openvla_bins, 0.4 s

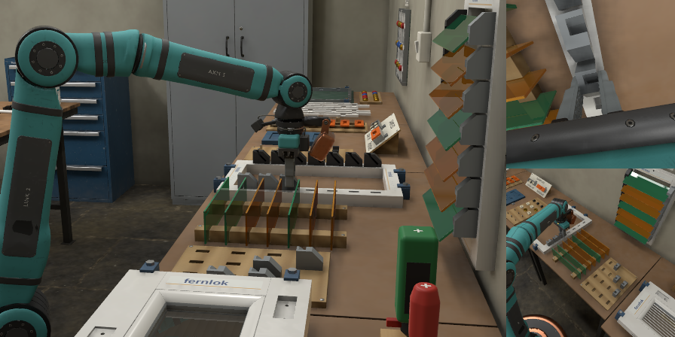R 91 29 1551, 1 97 26, 15 -26 95, 21. Base. Camera 483, -1 -97 -26

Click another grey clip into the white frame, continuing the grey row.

128 120 126 128 128 128 88 128 128 128
